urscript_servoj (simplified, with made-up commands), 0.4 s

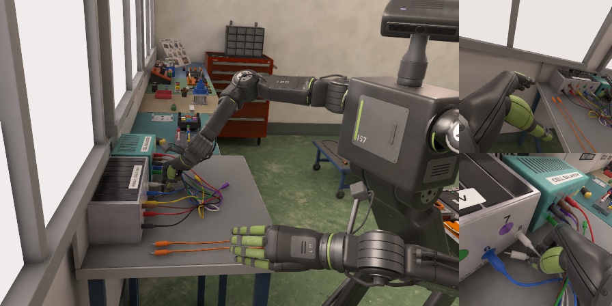R joints 90 51 -122 87 -131 70 -35, 553 -426 16, 30 3 -95, 10 -99 0, 0, tips 15 39 125, 16 52 126, 6 44 74, -10 40 66, -21 39 59. L joints 32 50 -27 99 102 -42 14, 526 162 191, -2 -85 -53, -96 17 -23, 96, tips 15 12 123, 21 -106 124, 4 -106 125, -13 -107 122, -28 -104 102. Torso joints 455. Base. Camera 872 685 602, -42 -83 -36, -90 42 6
right: servoj([1.5723, 0.8949, -2.1311, 1.5160, -2.2886, 1.2279, -0.6158])
right: rq_move(255)
right: set_thumb([0.015, 0.039, 0.125])
right: set_index([0.016, 0.052, 0.126])
right: set_middle([0.006, 0.044, 0.074])
right: set_ring([-0.010, 0.040, 0.066])
right: set_little([-0.021, 0.039, 0.059])
left: servoj([0.5541, 0.8747, -0.4698, 1.7306, 1.7752, -0.7415, 0.2450])
left: rq_move(0)
left: set_thumb([0.015, 0.012, 0.123])
left: set_index([0.021, -0.106, 0.124])
left: set_middle([0.004, -0.106, 0.125])
left: set_ring([-0.013, -0.107, 0.122])
left: set_little([-0.028, -0.104, 0.102])
set_torso([0.455])
set_base([0.000, 0.000, 0.0000])

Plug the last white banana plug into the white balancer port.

right: servoj([1.5444, 0.8163, -2.0811, 1.4880, -2.1757, 1.4258, -0.4181])
right: set_thumb([0.016, 0.049, 0.122])
right: set_index([0.017, 0.044, 0.123])
right: set_middle([0.006, 0.044, 0.069])
right: set_ring([-0.010, 0.040, 0.061])
right: set_little([-0.021, 0.039, 0.056])
left: servoj([0.5524, 0.8768, -0.4688, 1.7338, 1.7754, -0.7405, 0.2463])
set_base([0.000, 0.000, 0.0005])
